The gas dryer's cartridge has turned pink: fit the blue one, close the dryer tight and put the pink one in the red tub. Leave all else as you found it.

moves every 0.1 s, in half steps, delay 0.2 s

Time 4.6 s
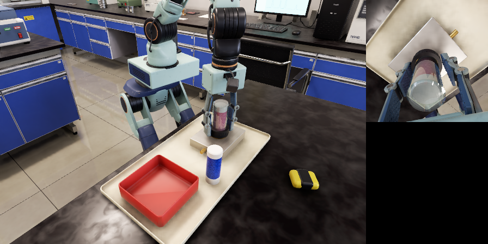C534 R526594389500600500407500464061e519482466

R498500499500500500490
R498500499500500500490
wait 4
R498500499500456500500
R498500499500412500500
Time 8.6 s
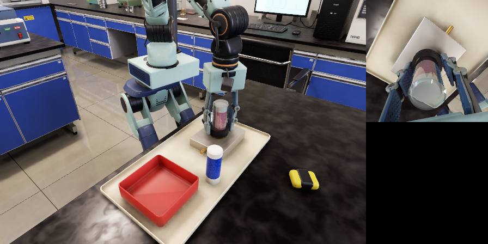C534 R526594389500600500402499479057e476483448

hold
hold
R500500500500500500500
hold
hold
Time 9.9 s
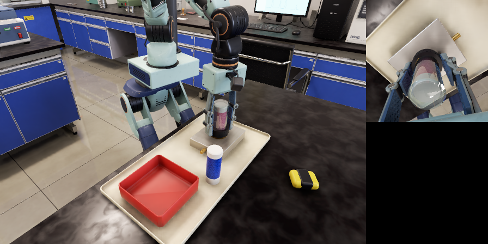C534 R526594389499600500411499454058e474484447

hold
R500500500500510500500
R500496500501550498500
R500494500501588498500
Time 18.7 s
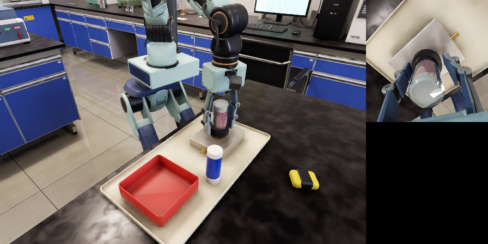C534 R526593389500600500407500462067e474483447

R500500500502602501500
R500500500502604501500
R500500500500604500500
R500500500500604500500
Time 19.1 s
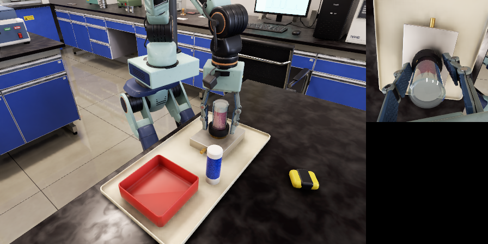C534 R526593388500600500407500537067e480481450

R502500501502604501500
R502500501502602501500
R500500500502602501500
R500500500502602501500
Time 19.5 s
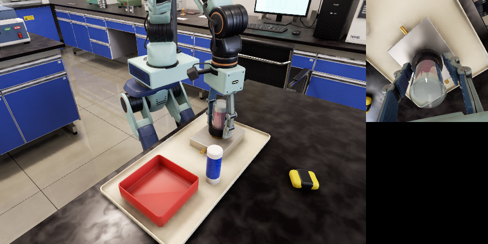C534 R526593389500600500462500593067e486479453

R500502500501604503500
R500500500501604503500
R500500500500604500500
R500500500500604500500
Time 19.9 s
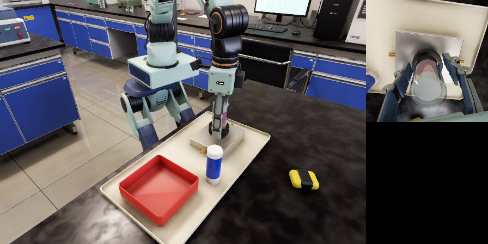C534 R526593389500600500540500592067e491478455

R499500502502602501500
R500500500502604501500
R500500500502604501500
R500500500501602503500
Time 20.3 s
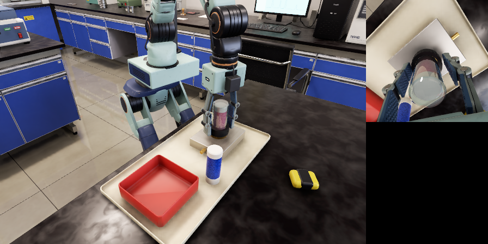C534 R526593389500600500593500536067e496478458

R500500500499602502500
R500500500500604500500
R500500500500604500500
R500502500502604501500
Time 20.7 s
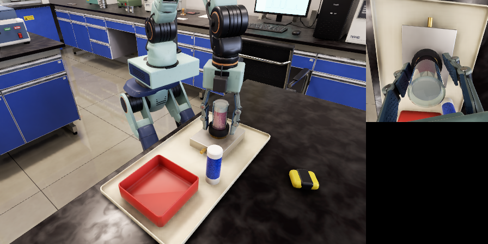C534 R526593389500600500591500458067e502478460

R500502500502604501500
R500500500500602500500e517504507
R500500500499602502500
R500500500501604503500
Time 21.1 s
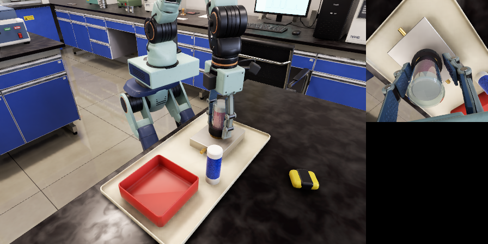C534 R526593388500600500533500406067e507479462

R500500500502604501500
R500500500500602500500
R500500500500604500500
R500502500502604501500
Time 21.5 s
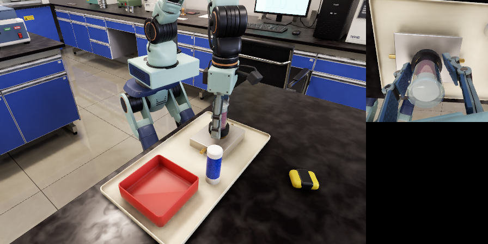C534 R526593388500600500465500406067e512480464

R500500500502594501500
R500500500500554500500
R500500500500518500500
hold
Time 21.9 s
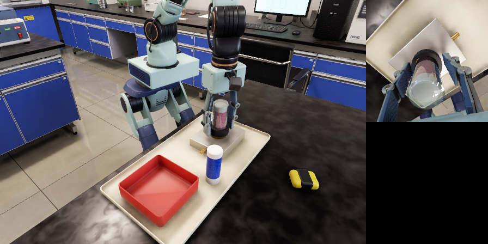C534 R526593389501600500408501462067e518482465

R500500500499500502460
R500500500499498502460
R500500500500498500460
R500500500500500500460
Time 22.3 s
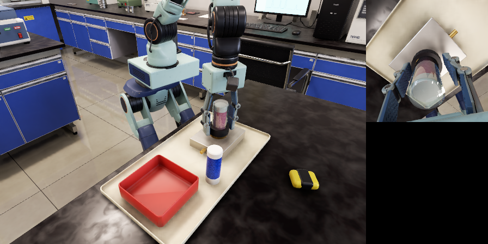C534 R526593389500600500406500465065e519482466

R500500500500500500490
R500500500500500500490
R500500500500490500490
R500500500500452500500
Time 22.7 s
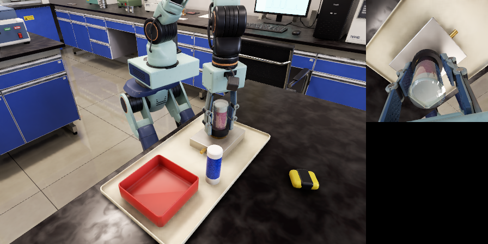C534 R526593389500600500407500464058e519482466

R500500500500414500500
R500500500501398498500
R498500499499396497500
R498500499499394497500
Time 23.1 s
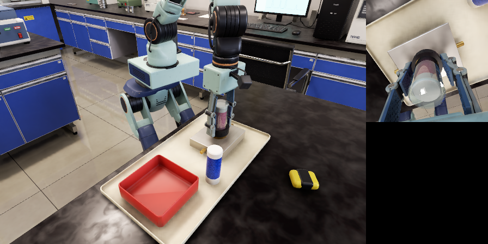C534 R526593389500600500425500434058e516481465

R498500499501398498500
R498500499500396500500
R498498499499396497500
R498498499501398498500
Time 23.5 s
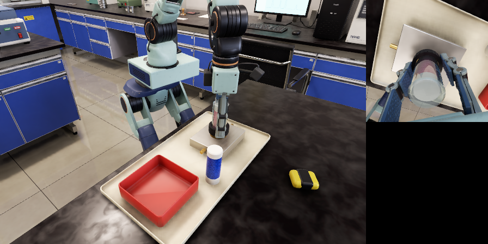C534 R526593389500600500505500400058e510480463

R498498499500396500500
R498498499498396499500
R498498499498398499500
R498498499498396499500
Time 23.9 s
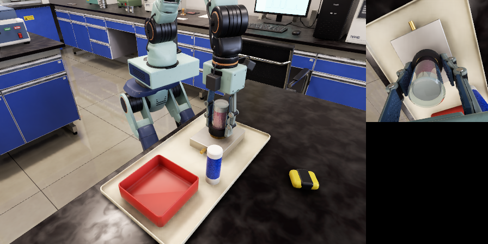C534 R526593389500600500575500434058e505479461

R499498497499396497500
R501498498499396497500
R501498498499396497500
R501498498499398497500
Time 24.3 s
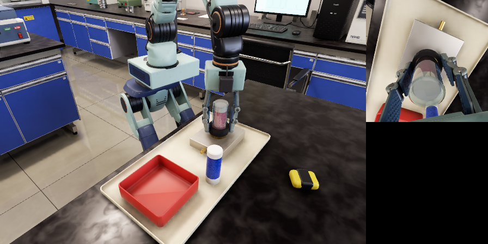C534 R526593389499600500600501508058e500478459

R501498498499396497500
R501498498501398496500
R501496498501396496500
R501496498501394496500
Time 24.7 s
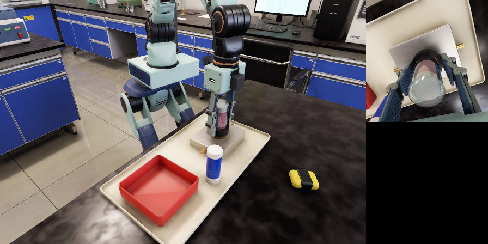C534 R526593389499600500572501569058e495478457

R501496498502396497500
R501496498502396497500e465506483
R501496498501396498500
R501496498501396498500
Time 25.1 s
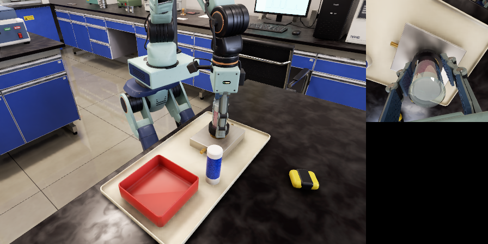C534 R526593389499600499490501600058e490478455

R501496498501396498500
R501496498501396498500
R501496498501396498500
R500494500500396500500
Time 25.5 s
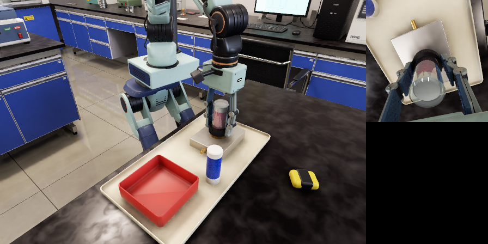C534 R526593389500600499428500570058e483480452

R500494500498398499500
R500494500499396497500
R500494500498404499500
R500496500498444499500
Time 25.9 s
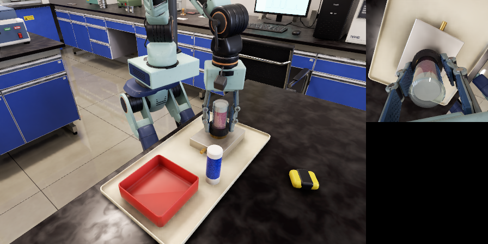C534 R526593389500600500400500498058e478482449

R500502500500482500500
hold
hold
R500502500
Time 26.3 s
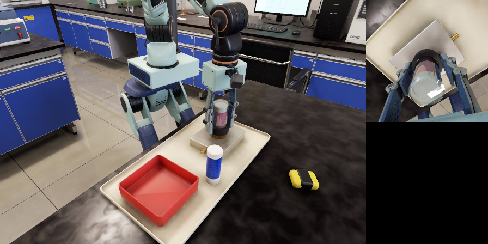C534 R526592388500600500411500454058e474483448

R500504500500500500512
hold
hold
hold
hold
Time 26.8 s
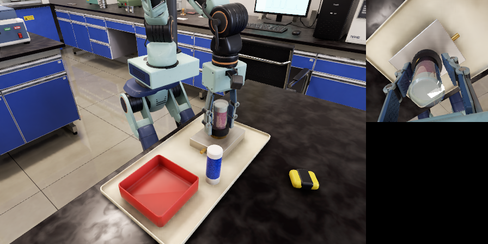C534 R526593388500600500411500454069e474483448

R500490500
R500480500498502499500
R499468502491510499500
R501462503482520497500
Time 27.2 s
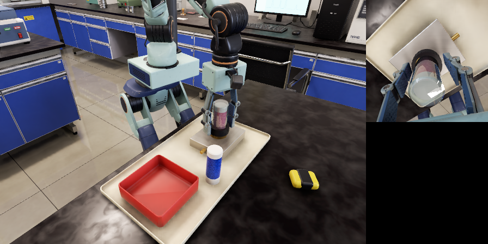C534 R526592388500600500411500454070e474483448

R502464501473530496500
R500470500470536494500
R499476502471534492500
R499480502474528492500
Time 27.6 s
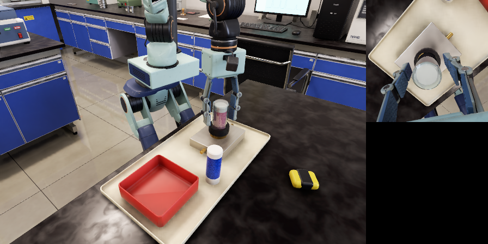C534 R526584389502599487405497468070e475475458

R502486501483518493500
R502492501491510496460
R498498499496506499460
R500498500498502499460
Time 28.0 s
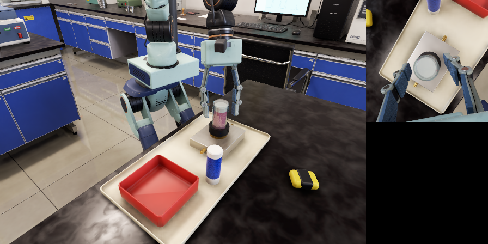C534 R527580389503595468401500489070e478469471

R500500500500500500460
R500500500500500500460
R500500500500500500490
R500500500500498500490
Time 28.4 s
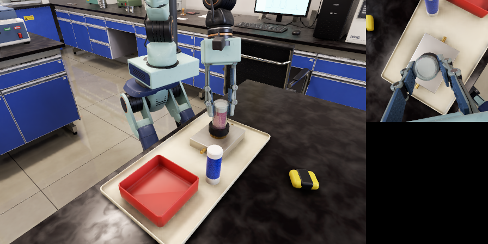C534 R526579389503594466400501492043e479468472

R500500500500498500490
hold
R500492500
R500484500
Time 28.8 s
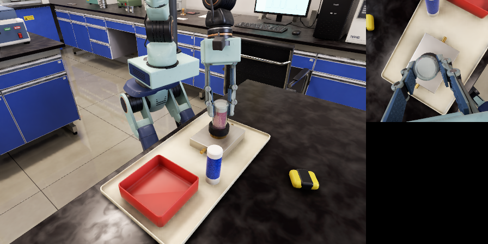C534 R526579389504594466400501491043e479468472

R500486500
hold
hold
R500500500
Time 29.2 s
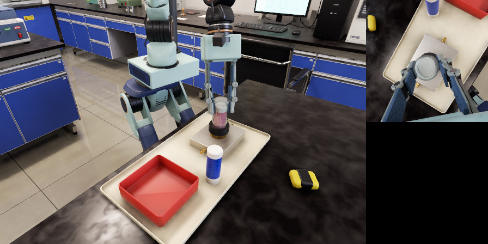C534 R526577389504594466400501491043e479467474

R500498500
R500488500
R500472500
R500450500
R500432500
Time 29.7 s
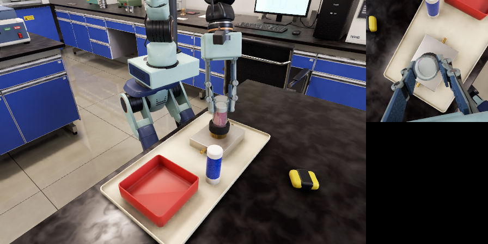C534 R526576389504594466400501491043e479467474

R500420500
R500418500
R500416500
R494422498502502501500
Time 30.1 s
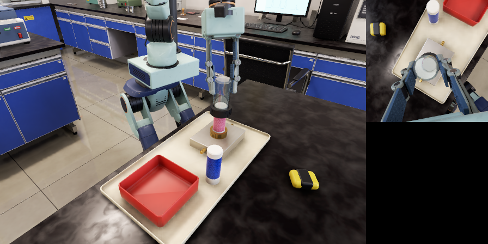C534 R526560389504594466400501491043e478465481

R474444485502506501500
R453478470500512500500
R439522462500516500500
R437558461500516500500
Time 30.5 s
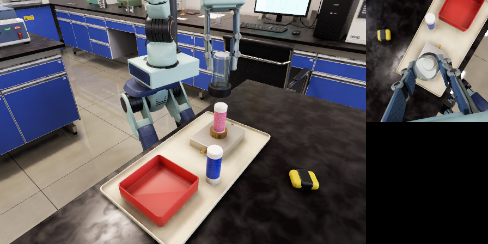C534 R523545387502594466400500494043e478464485

R437574461500516500500
R437574464499516502500
R441578466497514501500
R450582470498512499500
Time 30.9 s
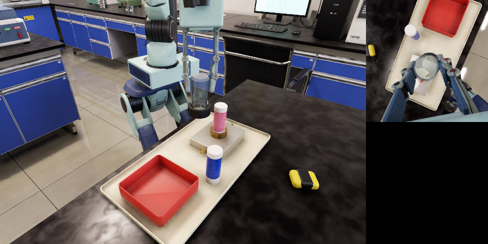C534 R509558378498594467400500507043e476466478

R464582478500508500500
R479576488499506502500e489520460
R492556494e494514474
R497534501
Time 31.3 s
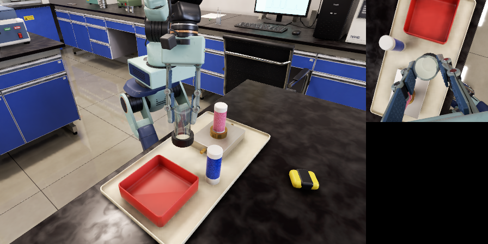C534 R499576372496594467401500514043e473470468

R502514501
hold
hold
hold
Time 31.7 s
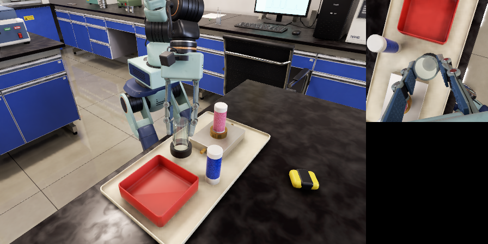C534 R499582372495594466401500515043e472472464

R500510500
R500520500
R500528500
R500530500
R500526500
